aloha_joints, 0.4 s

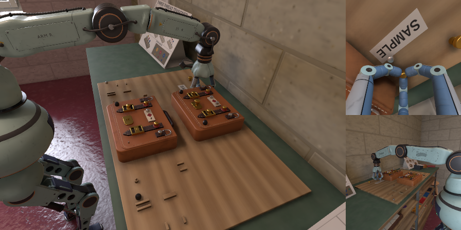R joints 23 69 30 4 73 -26, 637 -278 14, 1 0 -100, 100 4 1, 9, tips 0 -13 131, 11 6 131, -11 6 131. Torso joints 279. Base. Camera 22 -775 503, 52 57 -63, 75 -66 3
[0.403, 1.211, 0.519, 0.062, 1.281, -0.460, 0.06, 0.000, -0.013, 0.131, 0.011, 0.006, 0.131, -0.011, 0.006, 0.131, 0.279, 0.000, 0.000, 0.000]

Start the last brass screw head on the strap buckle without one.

[0.415, 1.083, 0.616, 0.064, 1.311, -0.535, 0.00, 0.000, -0.007, 0.128, 0.002, 0.001, 0.125, -0.002, 0.001, 0.125, 0.279, 0.000, 0.000, 0.000]
